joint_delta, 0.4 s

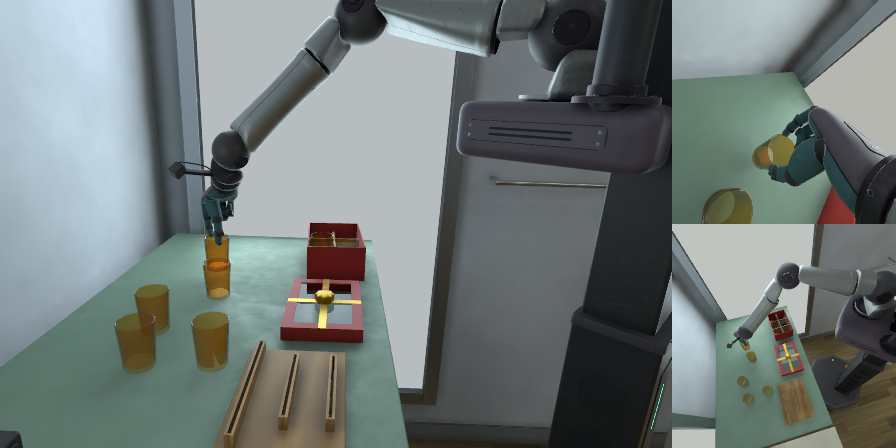R joints -23 83 22 57 92 -40 -75, 656 315 908, 0 0 -100, 98 -21 0, 33, tips 15 13 124, 15 79 126, 6 44 64, -10 41 57, -21 41 52. Torso joints 910. Base. Camera -215 745 1210, 70 -66 -28, -68 -74 3

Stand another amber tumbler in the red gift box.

R549347489687490516538485t500516498i501484498m500501498r500502499l500500500 T498 B500500500
